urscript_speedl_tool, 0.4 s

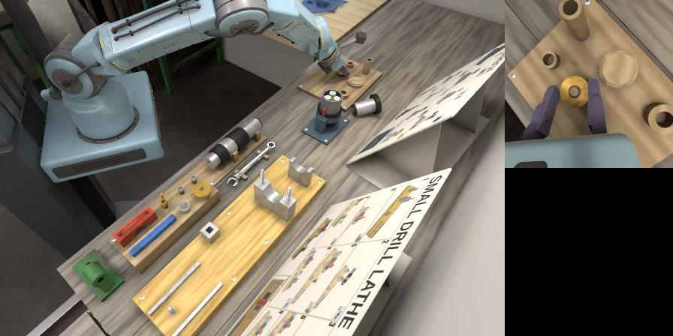R 276 600 855, 63 75 22, 32 1 -95, 39. Base. Camera 636, -2 78 62, 100 2 0

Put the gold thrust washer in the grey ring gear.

speedl(in_tool([0.028, 0.051, -0.093, -0.05, -0.02, 0.08]), a=5)
rq_move(139)
set_base([0.000, 0.000, 0.000])
